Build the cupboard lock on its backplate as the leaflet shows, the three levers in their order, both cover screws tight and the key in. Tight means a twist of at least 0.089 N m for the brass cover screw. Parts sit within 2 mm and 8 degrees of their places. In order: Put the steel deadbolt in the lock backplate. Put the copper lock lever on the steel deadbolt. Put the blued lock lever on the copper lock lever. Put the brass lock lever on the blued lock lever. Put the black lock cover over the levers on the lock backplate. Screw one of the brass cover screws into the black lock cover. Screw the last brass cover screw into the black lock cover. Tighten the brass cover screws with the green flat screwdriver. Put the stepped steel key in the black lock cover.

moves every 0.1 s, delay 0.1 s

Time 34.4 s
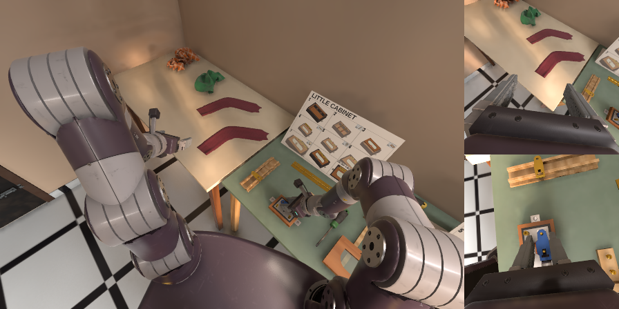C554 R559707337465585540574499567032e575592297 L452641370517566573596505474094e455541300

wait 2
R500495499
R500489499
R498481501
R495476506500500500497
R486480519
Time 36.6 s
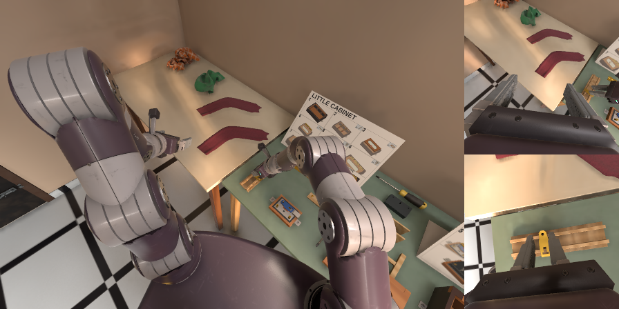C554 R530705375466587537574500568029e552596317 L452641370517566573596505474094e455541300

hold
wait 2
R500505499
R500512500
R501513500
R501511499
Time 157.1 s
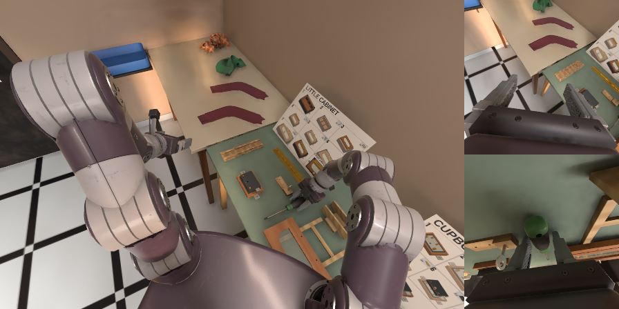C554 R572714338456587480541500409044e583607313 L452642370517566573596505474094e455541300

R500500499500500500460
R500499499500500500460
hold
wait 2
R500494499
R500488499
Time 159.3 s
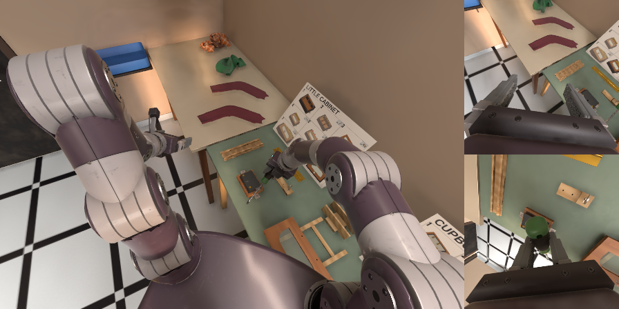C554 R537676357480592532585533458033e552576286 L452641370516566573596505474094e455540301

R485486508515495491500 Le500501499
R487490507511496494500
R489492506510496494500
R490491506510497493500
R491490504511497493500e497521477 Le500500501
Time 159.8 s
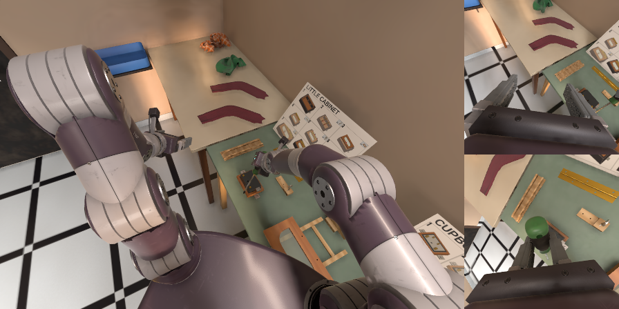C554 R529670362490583554593527475033e548578279 L452641370517566573596505474094e455540300

R491490504511497493500e494506491
R490491505510497492500e492500499
R489492506510497492500e491501499
R490491507511497492500e492502499
R490490506511497492500e492504499
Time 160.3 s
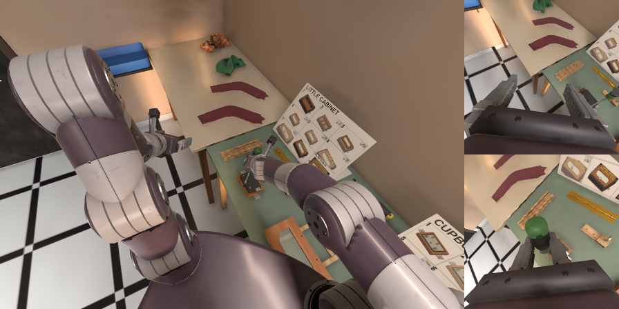C554 R524666366499572569597517485033e544580277 L452641370517566573596505474094e455540301

R490489506511497492500e492506498 Le500500500
R490490506512497490500e490507500
R490492506514497488500e488509503
R490498505510498492500e489508505
R492503503505499497500e491506507
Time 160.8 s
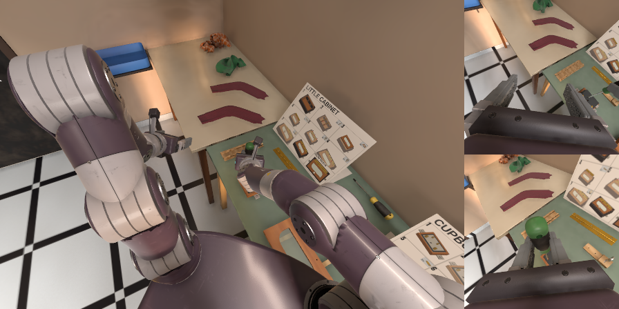C554 R518662370506555583600501492033e538583278 L452641370516566573596505474094e455540301

R496505501e495503506
R499505499500500500500
R501502499
hold
hold
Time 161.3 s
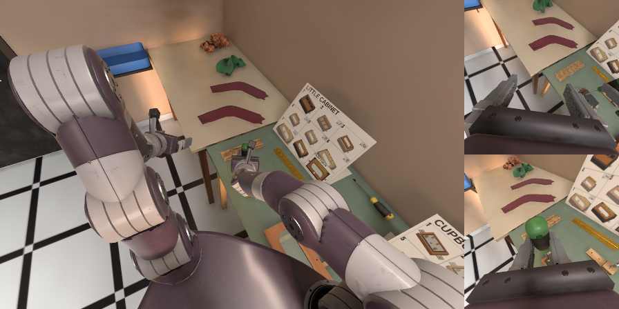C554 R516664371507553584600500492033e536585280 L452641370517566573596505474094e455540301

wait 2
R501501498
R501503498
R501503499e497500504
R501502499e497498506 Le501500498
hold
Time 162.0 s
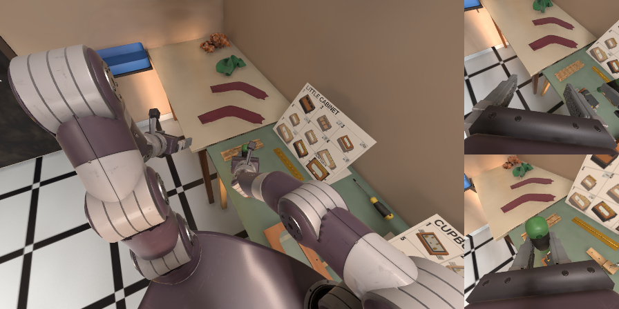C554 R516666371507553584600500492033e536585281 L452642370517566574596505474094e455541301

hold
R501498499
hold
hold
R500499499
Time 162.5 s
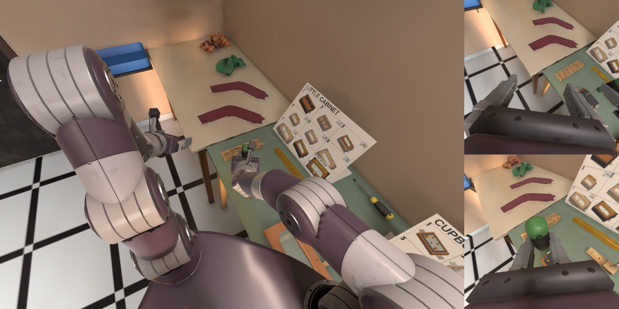C554 R516666371507553584600500492033e536584281 L452641370517566573596505474094e455540301

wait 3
R500500499
R500501500
R500501500e497498505
R501501499 Le500500500
R501502499
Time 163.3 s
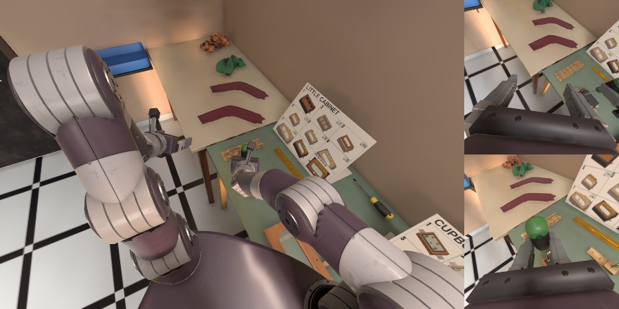C554 R516667371507553584600500492033e535585283 L452642370517566574596505474094e455541301

R501499499
L501498499
R501499499
hold
hold
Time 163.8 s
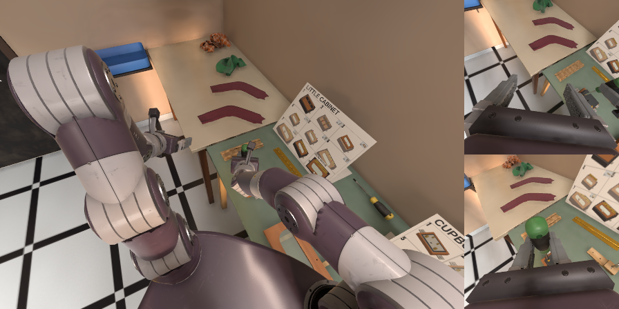C554 R516666371507553584600500492033e535584282 L452641370517566573596505474094e455540300

hold
hold
R502499498499500500500
hold
hold
R501500499e498498503
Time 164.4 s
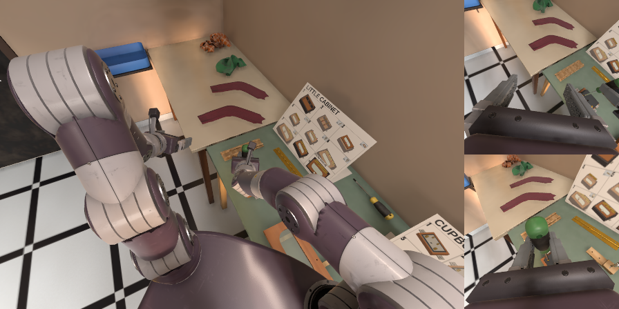C554 R516666371507554584600500492033e535584282 L452641370517566573596505474094e455540300

Re497498505
R501501499
R501502499
R501499499
hold
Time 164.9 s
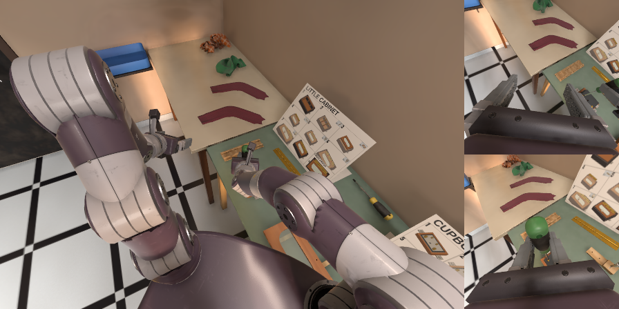C554 R516667371507554584600500492033e535584283 L452642370517566573596505474094e455541302

hold
hold
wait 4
R501498500
R501499500
hold
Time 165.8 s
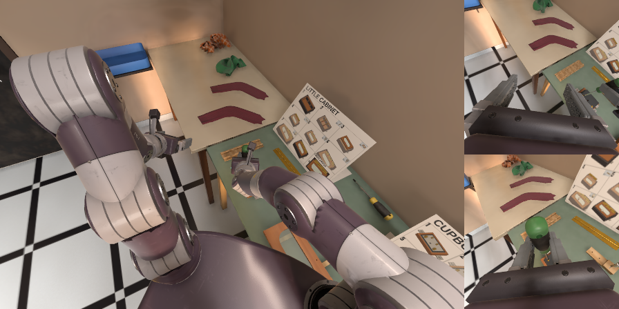C554 R516667371507554584600500492033e535584283 L452642370517566573596505474094e455541301

R500500499
R500501499
hold
R501499499
hold
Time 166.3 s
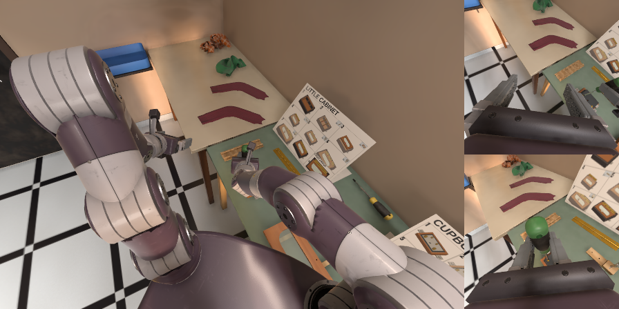C554 R516667371507554584600499492033e534584284 L452642370517566573596505474094e455541302

hold
hold
hold
hold
hold
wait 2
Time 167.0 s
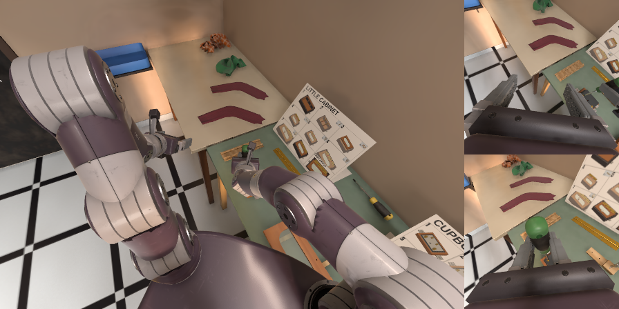C554 R516667371507554584600500492033e535584283 L452642370517566573596505474094e455541301

hold
R500500499
hold
R501501499
R501502499
R501499499
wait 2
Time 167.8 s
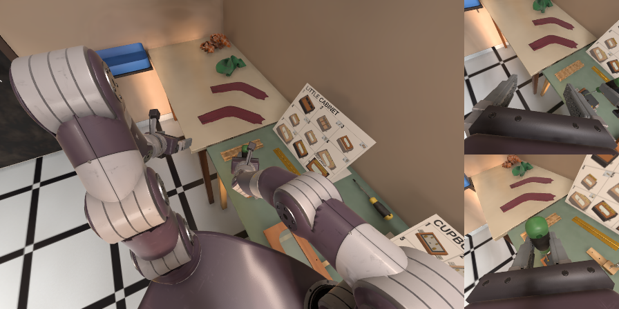C554 R516667371507554584600500492033e534584283 L452642370517566573596505474094e455541301

hold
hold
hold
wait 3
R500498500
R500499500
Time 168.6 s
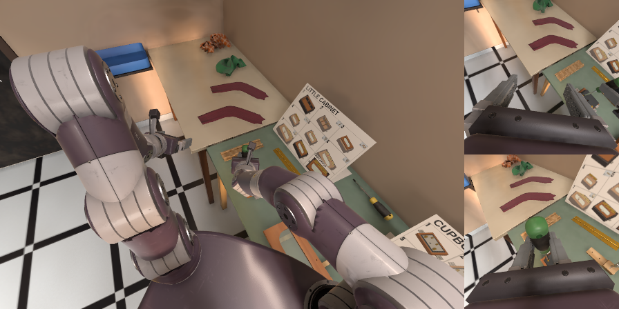C554 R516667371507554584600500492033e534584284 L452642370517566573596505474094e455541301

R501500499
R501500499
R501500499
hold
R500501499
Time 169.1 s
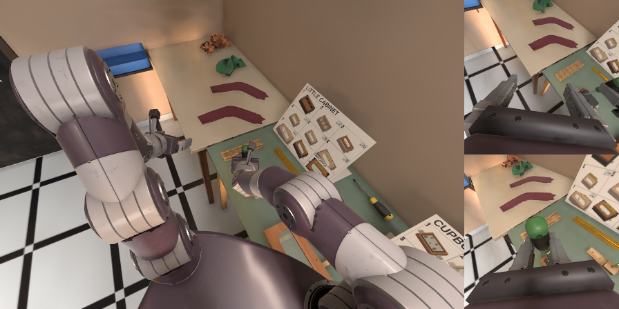C554 R516668371507554584600500492033e534584284 L452642370517566573596505474094e455541301

R500501499
R501502499
R501499499
hold
hold
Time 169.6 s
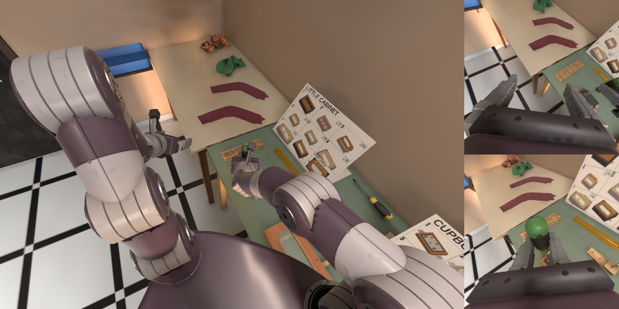C554 R516668371507554584600500492033e534584284 L452642370517566573596505474094e455541301

hold
hold
hold
Re498498502
Re494492509 Le499499501
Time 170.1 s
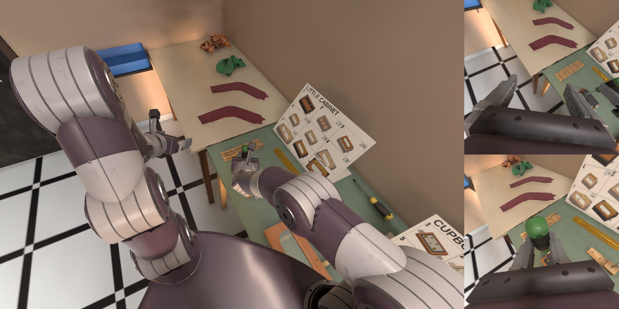C554 R516668371507554584600500492033e534584284 L452642370517566573596505474094e455541301

Re491488514 Le500500500
Re491488515 Le500501498
Re491489515 Le501501498
Re491490515 Le501501498
hold
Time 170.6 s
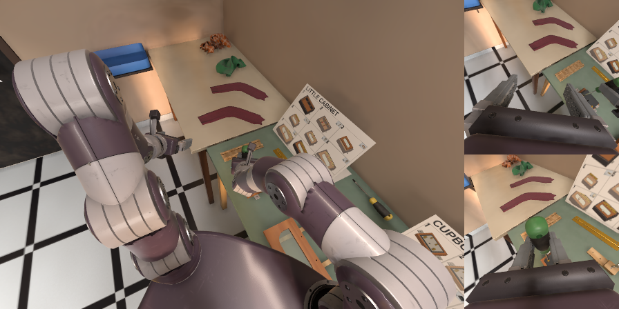C554 R516668371507554584600500492033e530578292 L452643370517566574596505474094e455542301

hold
hold
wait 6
R501500499
R501501499500501500500
R501501499500504500500
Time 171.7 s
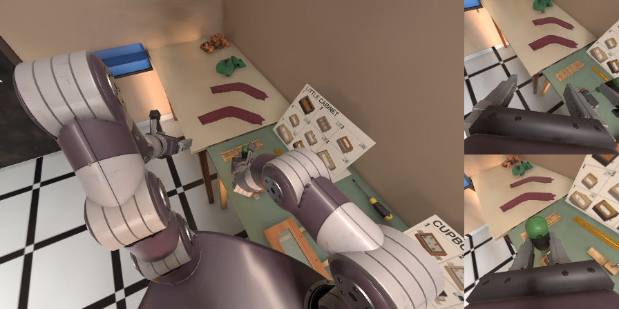C554 R516669372507554584600500492033e529578292 L452643370517566573596505474094e455542301

R501501499500508500500
R502501499500509500500
R502501499501509500500
R502501499501510500500
R502501499500510500500
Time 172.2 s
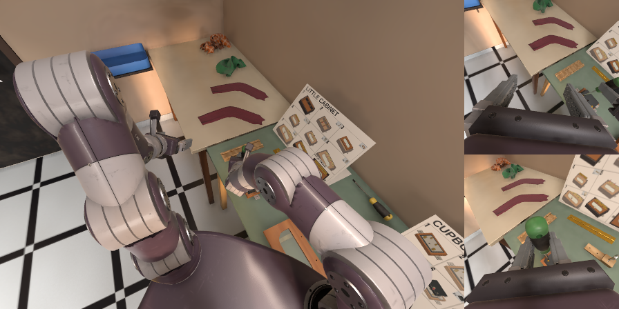C554 R516669372519554582598499478033e525579293 L452643370517566573596505474094e456542301

R502501499500510500500
R502501499501509500500
R501501499501507500500
R501499499500499500500
hold
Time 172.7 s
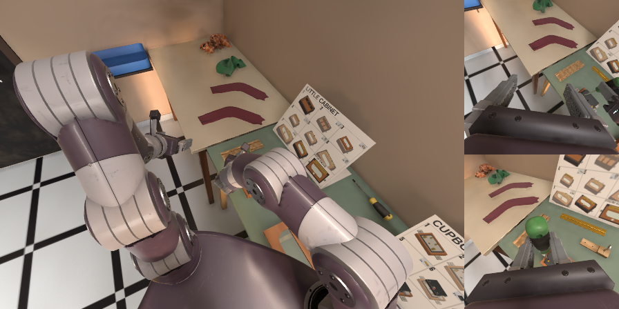C554 R516669371530553579594499465033e522581294 L452643370517566573596505474094e456542301

hold
hold
hold
R501495498
R501491498
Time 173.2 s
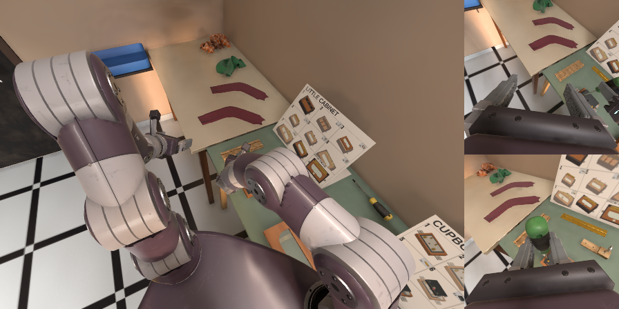C554 R517668371528554580595499468033e523580293 L452643370517566573596505474094e456542301

R503490494500498500500
R505492488500495500500
R509494480501490500500
R512497474501487500500
R512499473501487500500
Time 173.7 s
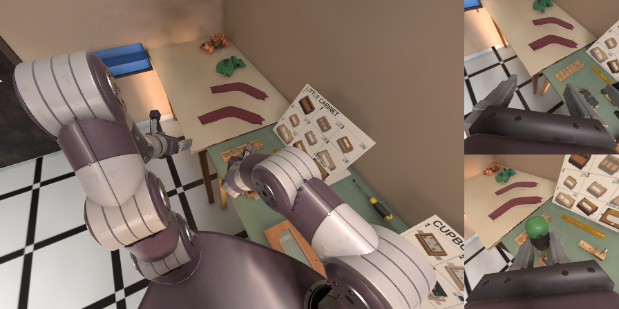C554 R519665365519553583598499478033e528574288 L452643370517566573596505474094e456542301

R510500477500488500500
R507500484500491500500
R504501490500495500500
R502503494
R502503498500499500500
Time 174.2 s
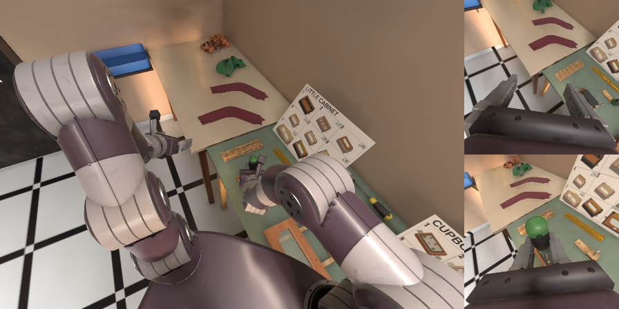C554 R522665357505553585600499495033e533572284 L452643370517566573596505474094e455542301

hold
hold
hold
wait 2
R501501498501501500500
R501502497
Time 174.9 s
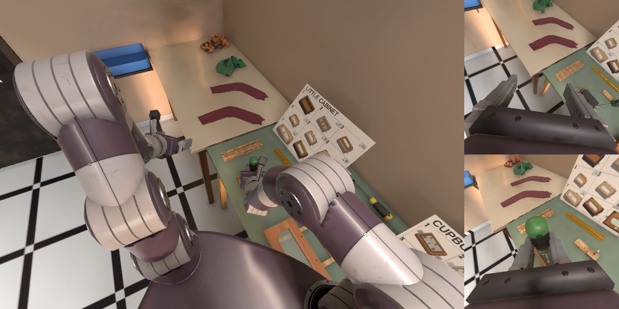C554 R523666356505553585600499495033e533573284 L452643370517566573596505474094e455542301

R501502497501501500500
R500501499
hold
R501500499
hold
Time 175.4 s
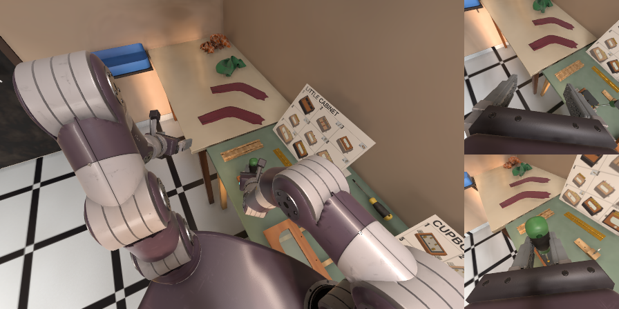C554 R523667356506552585600499494033e533574285 L452643370517566573596505474094e455542301

hold
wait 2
R501500498
R501501498
R501501499
R501501500
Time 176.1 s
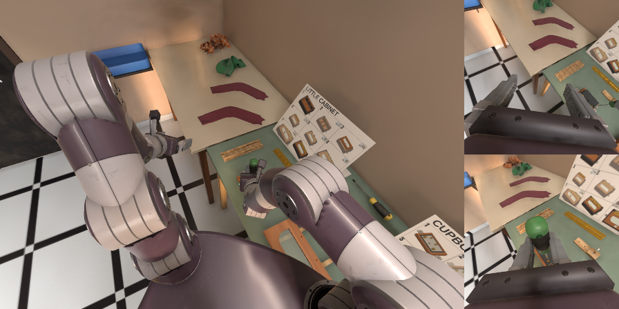C554 R523668356506552585600499494033e532574285 L452643370517566573596505474094e455542301

hold
R501499499
hold
hold
hold
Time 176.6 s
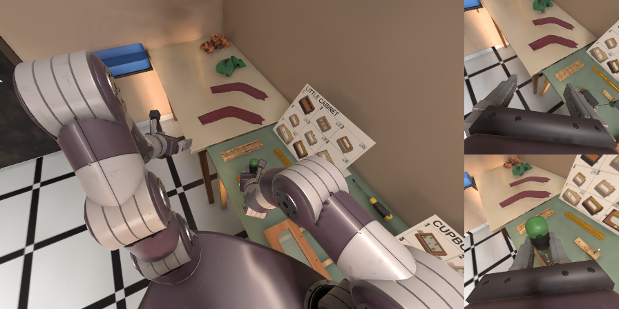C554 R523668356506552585600499494033e532574285 L452643370517566573596505474094e455542301

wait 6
R500500499
hold
R501501499
hold
R501499499
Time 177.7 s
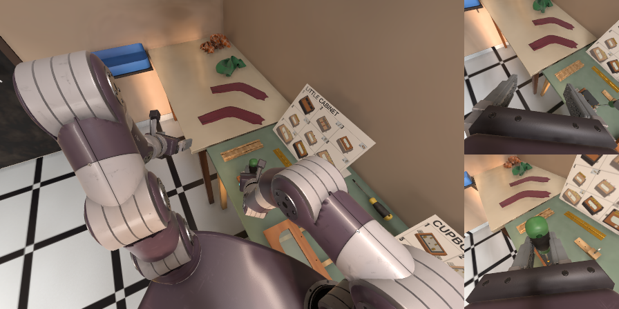C554 R523669356506552585600499494033e532575285 L452643370517566573596505474094e455542301

hold
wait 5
R501500499
R501501499500501500500
R501501499500504500500
R501501499500507500500
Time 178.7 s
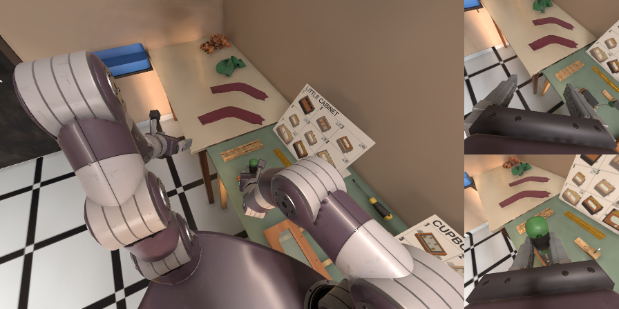C554 R523669356508552585600499491033e531575285 L452643370517566574596505474094e455542301

R502501499499509500500
R502501499500509501500
R502501499500510501500
R502501498500510501500
R501501499500510500500
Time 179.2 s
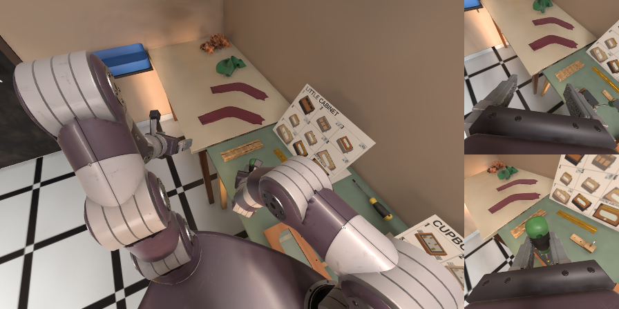C554 R523669356522552582597499475033e527576286 L452643370517566573596505474094e455542301

R501501499500509500500
R501501499500507500500
R501499499500499500500
hold
hold
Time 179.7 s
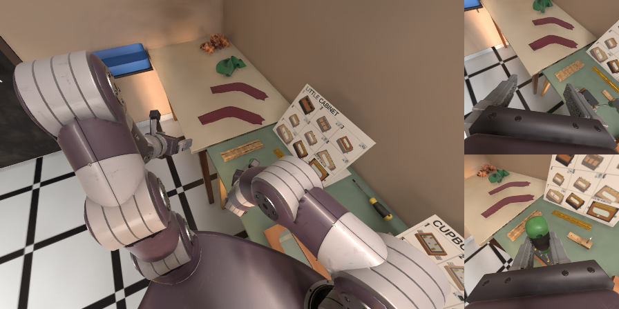C554 R523669356526552581595499470033e525576286 L452643370517566573596505474094e455542301

hold
hold
R500494499
R501488499
R502478499
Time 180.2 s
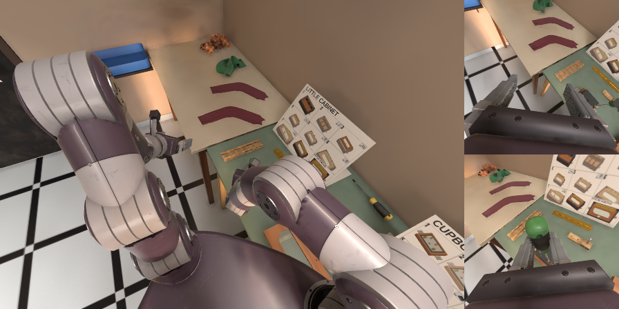C554 R523666356526552581595499470033e526574285 L452643370517566573596505474094e455542301

R504473498499501502500
R516484495492504510500
R529500491485506520500
R538515487480508526500
R542525484477510528500
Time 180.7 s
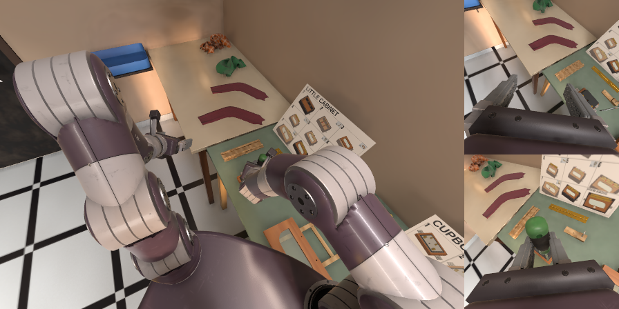C554 R534663353516572567591516462033e540562282 L452643370517566573596505474094e455542301

R542530484475512527500
R540530484475512525500
R537530485474513524500
R535531485472514523500
R534534485471514521500e545522550
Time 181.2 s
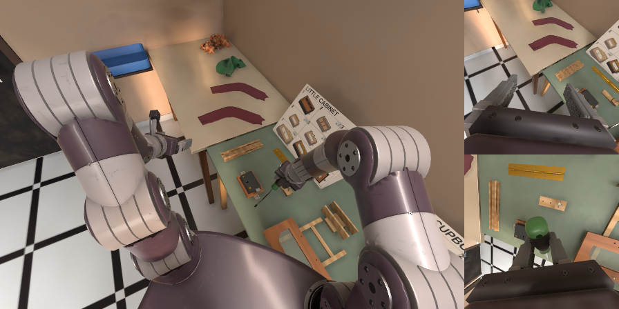C554 R554680345485596525567528431033e561563300 L452643370517566574596505474094e455542301

R535534485470514519500
R533531485470514516500
R529529485473512513500
R520525489481508509500
R512522493488505505500
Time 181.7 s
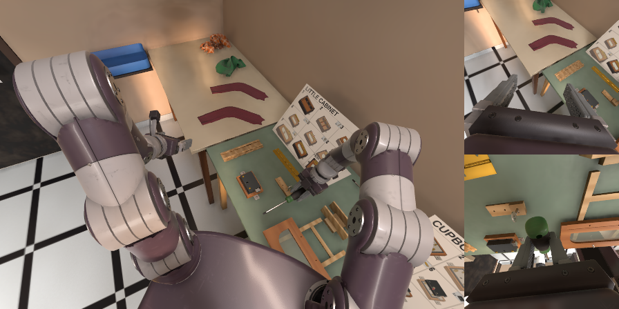C554 R570697338459590483544503410033e581587313 L452643370517566573596505474094e454542301

R506520497
R503521498499501500500
R501521498500500500500
R500520499
R500517500
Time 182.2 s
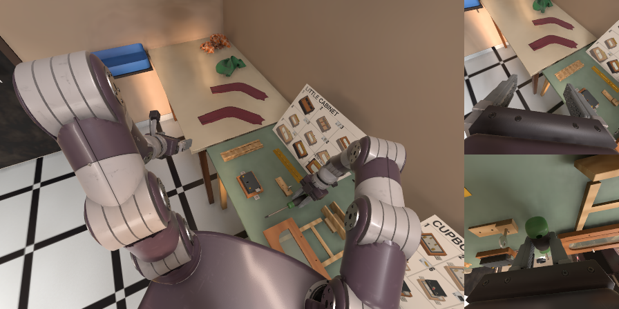C554 R572709337457588479542499409033e584599316 L452643370517566573596505474094e455542301

R500513499
R500509498
R500505499
R500502499
hold
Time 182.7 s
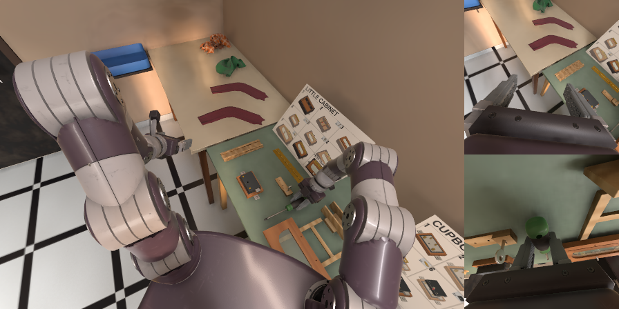C554 R572714337457588480542499409033e584603317 L452643370517566573596505474094e455542301

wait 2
R500500499
R500502500
R500504500
R500504499
R500503499
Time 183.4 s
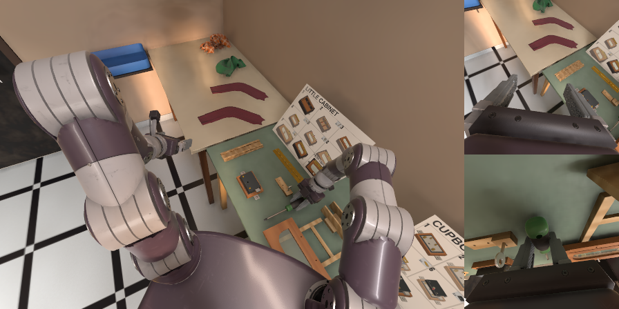C554 R572715338457588480542499409033e584605317 L452643370517566573596505474094e455542301

R500502499
R500501499
R500499499
hold
hold
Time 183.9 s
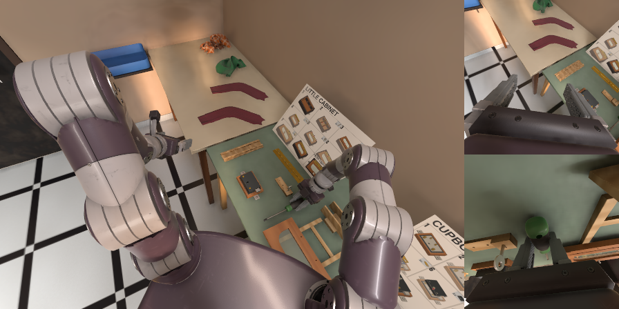C554 R572716338457588480542499409033e585605317 L452643370517566573596505474094e455542301

hold
hold
hold
R500499499500500500514
R500499499500500500511
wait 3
